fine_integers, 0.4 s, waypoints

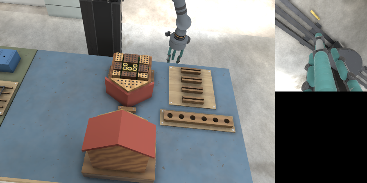R 195 489 648, 1 0 -100, 100 -9 1, 46. Base. Camera 1179 281 1666, -58 0 -81, -8 100 6
19452,48950,64827,23086,21178,88,4599,0,0,0

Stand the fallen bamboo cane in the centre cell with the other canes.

19461,48965,54392,23088,21177,113,4597,0,0,0
